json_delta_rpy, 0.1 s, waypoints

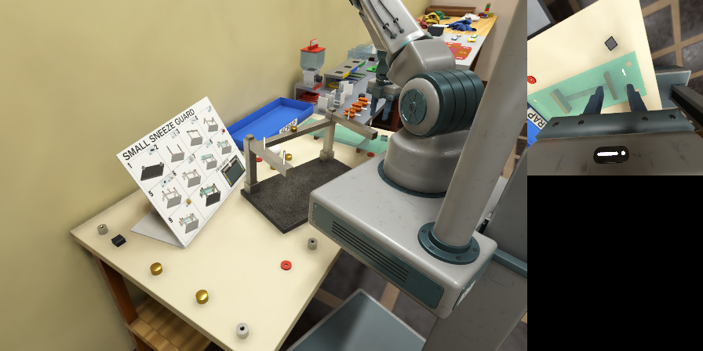R 428 -417 135, 0 0 -100, -100 1 0, 42. Base. Camera -186 611 630, 65 -51 -56, -63 -78 -2

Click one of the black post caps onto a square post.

{"arm": {"position": {"x": 2.3, "y": -52.1, "z": -44.2}, "rotation": {"roll": -0.3, "pitch": 0.1, "yaw": 23.2}}}
